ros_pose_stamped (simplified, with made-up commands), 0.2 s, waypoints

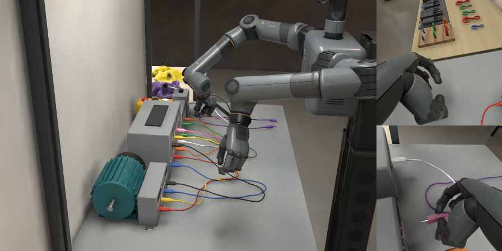R 535 -304 38, 34 -7 -94, -66 -73 -18, 0, tips 12 35 108, 24 54 110, 6 45 63, -14 44 56. L 411 471 202, 37 -5 -93, 29 -94 17, 10, tips 17 -28 108, 26 -65 109, 6 -44 75, -13 -41 67. Base. Camera 388 1640 847, 9 -91 -40, -99 -11 1
right_pose: {position: {x: 0.5346, y: -0.3044, z: 0.0383}, orientation: {x: -0.914, y: 0.365, z: -0.176, w: 0.030}}
right_gripper: {position: 0.0000}
right_thumb: {thumb_x: 0.0118, thumb_y: 0.0349, thumb_z: 0.1078}
right_index: {index_x: 0.0245, index_y: 0.0538, index_z: 0.1105}
right_middle: {middle_x: 0.0056, middle_y: 0.0447, middle_z: 0.0630}
right_ring: {ring_x: -0.0136, ring_y: 0.0435, ring_z: 0.0560}
left_pose: {position: {x: 0.4108, y: 0.4705, z: 0.2023}, orientation: {x: 0.969, y: 0.162, z: 0.179, w: 0.058}}
left_gripper: {position: 0.0101}
left_thumb: {thumb_x: 0.0168, thumb_y: -0.0277, thumb_z: 0.1075}
left_index: {index_x: 0.0256, index_y: -0.0649, index_z: 0.1093}
left_middle: {middle_x: 0.0056, middle_y: -0.0436, middle_z: 0.0748}
left_ring: {ring_x: -0.0131, ring_y: -0.0406, ring_z: 0.0665}
base: {forward: 0.0000, left: 0.0000, turn_left: 0.000}

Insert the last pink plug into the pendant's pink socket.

right_pose: {position: {x: 0.5458, y: -0.3043, z: 0.0392}, orientation: {x: -0.914, y: 0.364, z: -0.178, w: 0.031}}
right_thumb: {thumb_x: 0.0192, thumb_y: 0.0482, thumb_z: 0.1017}
right_index: {index_x: 0.0235, index_y: 0.0406, index_z: 0.1014}
right_middle: {middle_x: 0.0056, middle_y: 0.0447, middle_z: 0.0631}
right_ring: {ring_x: -0.0136, ring_y: 0.0435, ring_z: 0.0561}
left_pose: {position: {x: 0.4102, y: 0.4703, z: 0.2026}, orientation: {x: 0.969, y: 0.162, z: 0.179, w: 0.058}}
left_gripper: {position: 0.0102}
left_thumb: {thumb_x: 0.0168, thumb_y: -0.0273, thumb_z: 0.1077}
left_index: {index_x: 0.0252, index_y: -0.0648, index_z: 0.1093}
left_middle: {middle_x: 0.0056, middle_y: -0.0435, middle_z: 0.0753}
left_ring: {ring_x: -0.0133, ring_y: -0.0410, ring_z: 0.0670}
